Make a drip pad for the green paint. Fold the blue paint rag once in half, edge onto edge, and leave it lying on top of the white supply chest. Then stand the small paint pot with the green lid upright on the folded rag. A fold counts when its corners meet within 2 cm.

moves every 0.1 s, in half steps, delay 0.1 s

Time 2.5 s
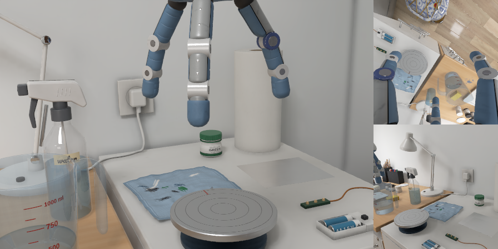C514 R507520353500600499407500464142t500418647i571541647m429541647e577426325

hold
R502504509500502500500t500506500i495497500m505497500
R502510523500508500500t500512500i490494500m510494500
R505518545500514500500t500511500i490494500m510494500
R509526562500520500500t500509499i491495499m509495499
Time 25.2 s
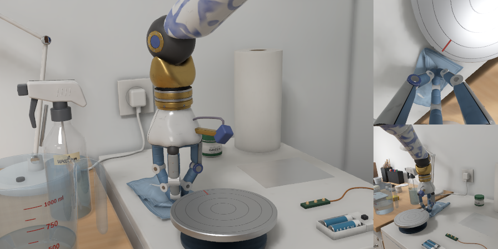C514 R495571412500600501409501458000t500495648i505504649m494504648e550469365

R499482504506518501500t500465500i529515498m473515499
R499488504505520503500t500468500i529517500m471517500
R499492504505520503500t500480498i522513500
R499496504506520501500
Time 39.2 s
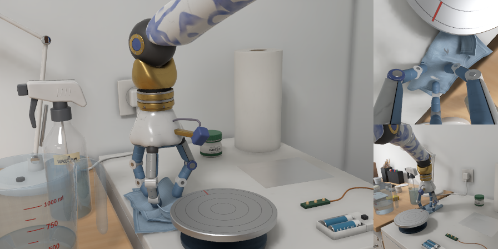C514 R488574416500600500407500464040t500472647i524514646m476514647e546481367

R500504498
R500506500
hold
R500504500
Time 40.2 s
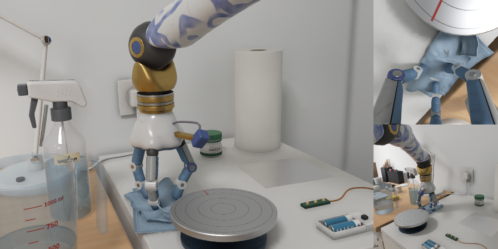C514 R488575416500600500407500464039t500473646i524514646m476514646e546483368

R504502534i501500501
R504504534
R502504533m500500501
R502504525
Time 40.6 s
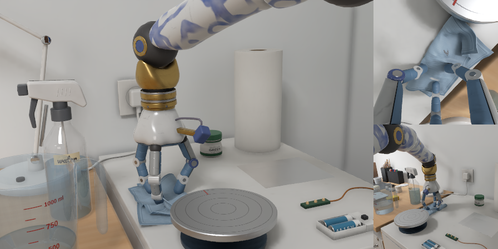C514 R488575424500600500407500464040t500472646i525514647m476514646e546491370

R502504515
Rt500499501m499500500
hold
hold
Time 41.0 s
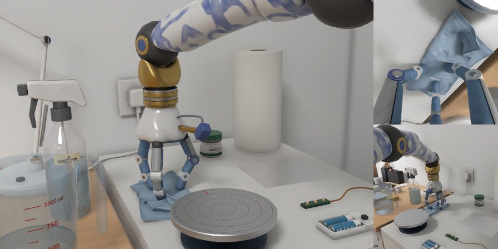C514 R489575426500600500407500464039t500472647i525514647m477514647e546493371

hold
R501504502
R514504510500496500500t500498500
R527504517500492500500
R540504522500488498500
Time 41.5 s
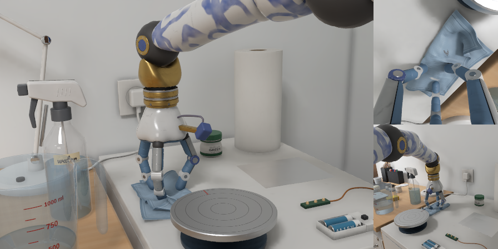C514 R490575427500600500407500462040t500472647i524514647m476514647e547492372

R545502526500484498500m499500500
R549502529500482500500
R547502526500484500500
R547502526502484499500
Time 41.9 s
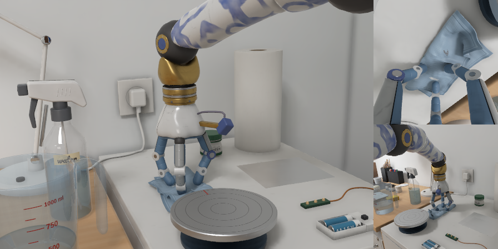C514 R500575433500600500413500451040t500472647i524514647m475514647e553488375

R545502526502484499500
R540504522500486500500
R531502518500490500500i502499501m501500500
R516502508
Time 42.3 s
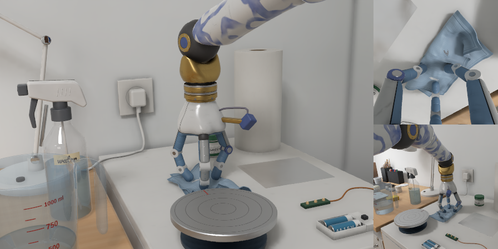C514 R508575437500600500417500444040t500471647i523514646m475514647e558485378

hold
Rt500500501
Rt500501500
hold
R500498500i503500501
R500488500
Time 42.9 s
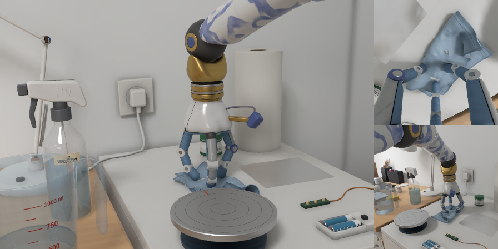C514 R509574437500600500418500443039t500472647i524514647m476514646e558485378

R498478500t500495500i507503500m495503500
R499472498t500489500i509506499m490506500
R499472496500504498500t500485500i512508499m486508500
R501470496500506498500t500483500i514509500m485509500
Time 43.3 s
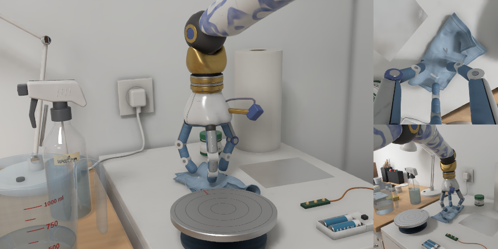C514 R509570437501600501418501443059t500462647i533518647m468519647e558482377

R500476494503506497500t500482500i515509500m484509500
R502486492503508497500t500484500i514508500m486508500
R500496490503510495500
R500500490503512495500
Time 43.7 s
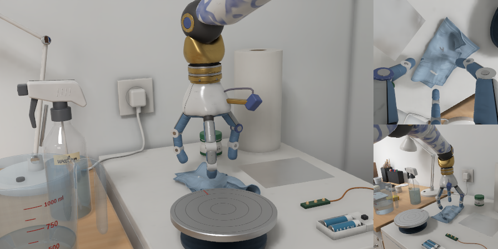C514 R509566435504600503414505449099t500442647i550528647m451529647e557478375

R499498489503512495500
R501498488503514495500
R501498488503514495500
R499498487504514493500
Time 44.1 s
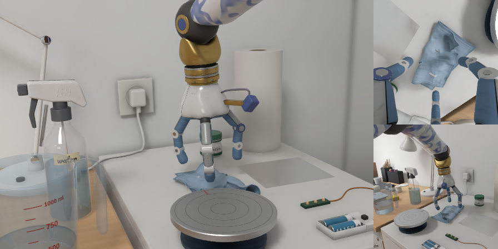C514 R509566433508600505410509458101t500441647i551529647m450529647e555476373

R501500488504512493500
R501500488503512495500
R500498490503512495500
R500498490503512495500
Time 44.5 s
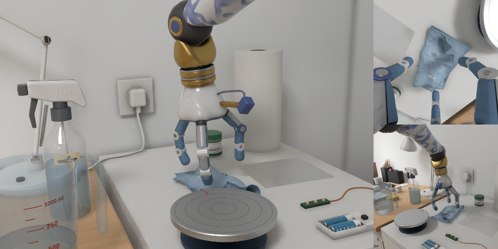C514 R509566431512599506407514466101t500441647i551529647m450529647e553475371

R500500492503510497500
R500498492501508496500
R500498494501506496500
hold
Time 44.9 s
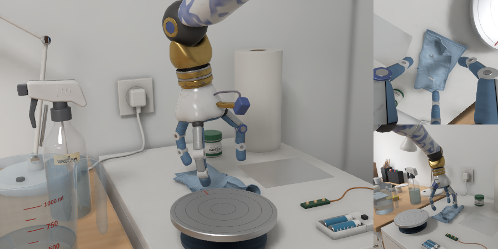C514 R509566429516599507406517472101t500441647i551529647m450529647e551475369

R502506499
R502520500
R500530500
R500532500
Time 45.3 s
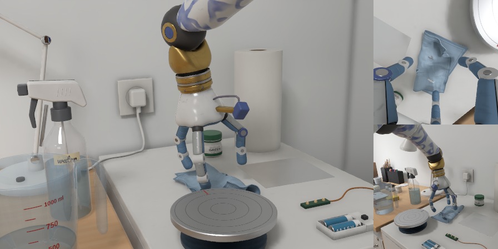C514 R510569429516598507406517472101t500441647i551529647m450529647e551477370

R500528500
R500522500
R500514500
Ri500501500
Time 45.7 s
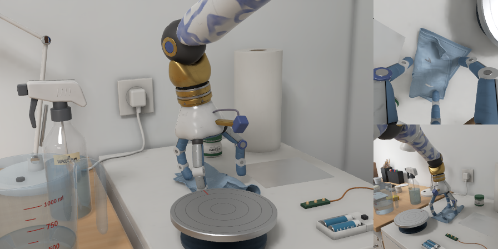C514 R510573429516599506405517472100t500441647i551528646m450529647e550479370

Rt500498500i503503500m497502500
R503506503502502499500
R503506505t500496500i505505501m496502500
R502506507i506505501
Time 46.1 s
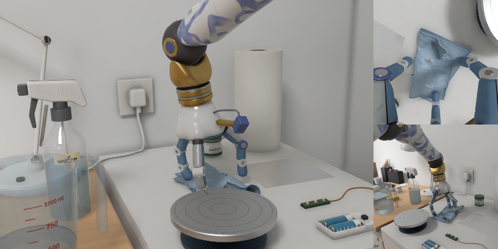C514 R510573430516599506405517473105t500439647i552529646m447531647e550480371

R502506507502502500500t500496500i506505501m497502500
R503506505t500496500i507506500m497502500
R503506505502502499500i507506500m497502500
R503506505t500496500i508507500m496502500
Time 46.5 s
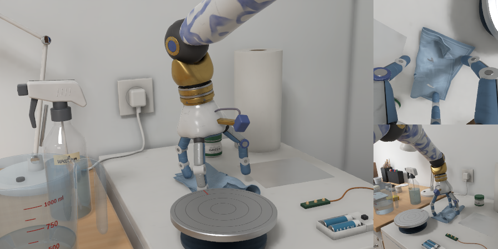C514 R511573431516599505405517474117t500434647i559533647m443533647e551481372

R502506507
R503506505502502499500t500496500i507506499m496502500
R501506504t500496500i505505499m496502500
R501506504t500495500i505505499m496503500
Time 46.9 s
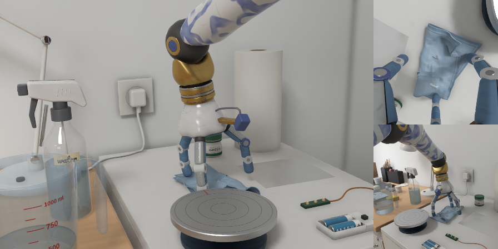C514 R511573432516599505405517475128t500429647i566538646m439535647e551482372

R500504506t500496499i504504499m496503499
R502504507t500496499i503504499m495503499
R503504505502502499500t500497500i501502500m495503499
hold
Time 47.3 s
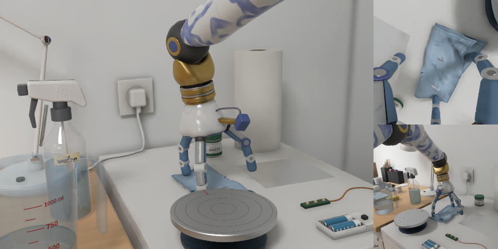C514 R511574433516599505404517476140t500424646i571541645m434539646e551483373

Ri498500501m497501500
Ri497499501
Ri496498502
Ri495498502
R500498502i494497502
R500486502i494497502m501499500
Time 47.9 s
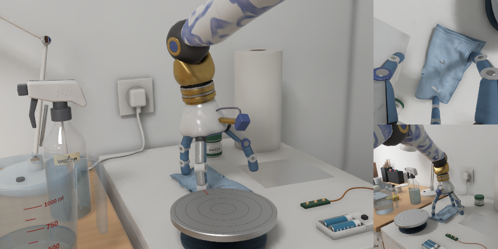C514 R511573433516599505404517476141t500423647i570541646m432539646e551483373

R500466502i494497502
R501444504504500501500i498499500m502499500
R503436513507502506500t500503500i498498500m503498500
R505446536511506513500t500508500i494496499m508496500
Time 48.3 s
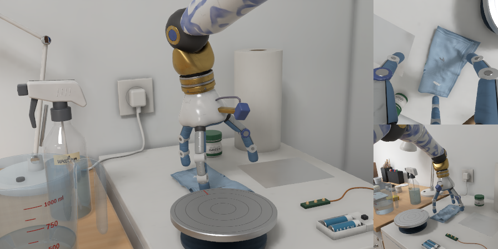C514 R511564435515599508404516477134t500424647i564537647m434538647e553476371

R509460556517510521500t500511500i491494500m511494500
R512476569520512526500t500509500i491494500m510494500
R511482573522512526500t500507500i491494500m510494500
R510486575524512527500t500505500i491495500m510494500
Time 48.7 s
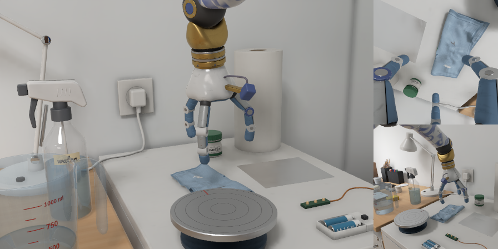C514 R513558446502598518401504485111t500435647i555531647m445531647e559471373

R510486575524512529500t500505500i491495500m510494500
R511486573524512529500t500507500i490495500m510494500
R510488568522512526500t500508500i496498500m504498500
R508490560519510521500t500509500i496498500m504498500
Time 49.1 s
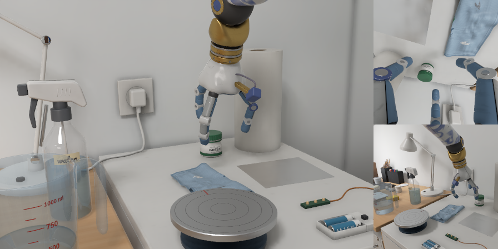C514 R514555462485593534401487493089t500443647i544525647m457525647e565469376

R507492547516508518500t500509500i497498500m503499500
R504496534513506514500t500498500
R505496522508504508500t500509499i483490497m516491497
R501498511t500503500i499499500m501499500
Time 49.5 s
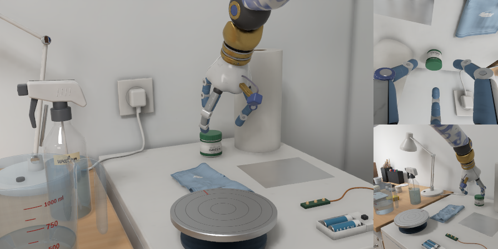C514 R515554471477587545403476497080t500449647i540523647m460523647e568470378

R499500504501500502500t500511498i490494498m510494498
R500500500t500499500i507504501m493504501
Rt500499500
hold
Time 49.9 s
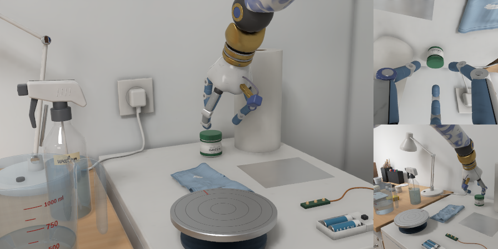C514 R515553472476586546403475497070t500455646i536521647m463521646e568470378

R500500502t500499500
R495508511
R488518522
R484532531
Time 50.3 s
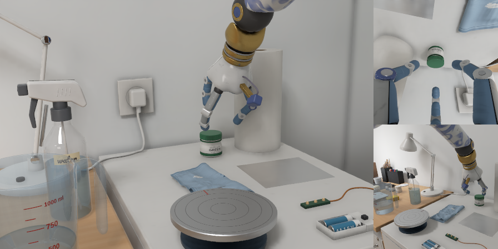C514 R515554474476586546403475497075t500454646i539523647m461523646e568474380

R485542535
R489554526500500502500
R492558515
R497550505500500500500
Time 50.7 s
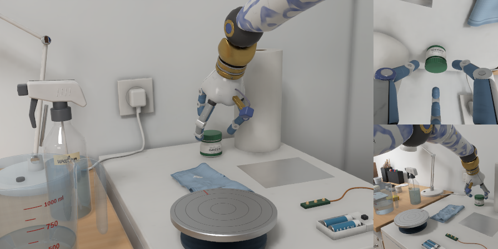C514 R512564480476586545403474497075t500454646i539523647m460523646e565489384

R500536502
R500520500
hold
hold
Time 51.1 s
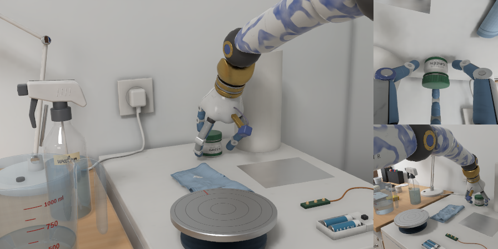C514 R512571480476586545403475497075t500454646i539523647m460523646e565493384

Rt500502500i498499500m502499500
R500500500t500505500i496497500m504497500
Ri496497500
Rt500505500i495497500m504498500
Rt500505500i495498500m504498500
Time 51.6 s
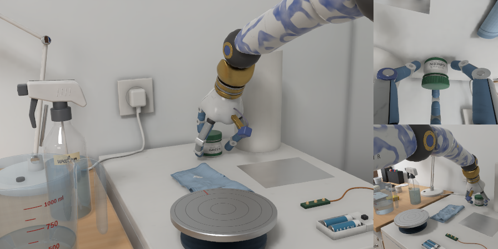C514 R512571480476586545403475497067t500459646i536520647m464521647e565493384

Rt500505500i495498500m504498500
Rt500505500i495497500m504498500
Rt500505500i495497500m504498500
Rt500505500i495497500m504498500
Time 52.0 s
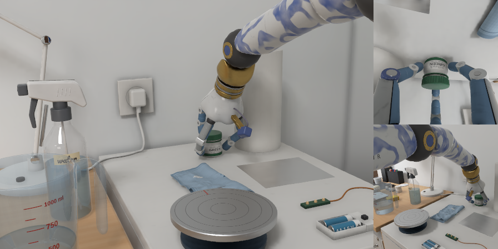C514 R512571480476586545403475497054t500465646i530517647m469518647e565493384

Rt500505500i495497500m504497500
Rt500499500i499499500m504497500
Rt500499500m504498500
Rt500501500i498498499m501500500
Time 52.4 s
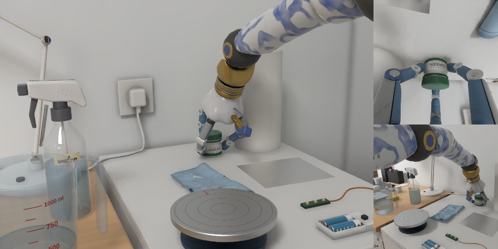C514 R512571480476586545403475497049t500466647i528517647m472516647e565493384

Rt500507498i492495497m506497498
Rt500512496i485491494m512493495
Rt500515495i481489492m517490493
hold
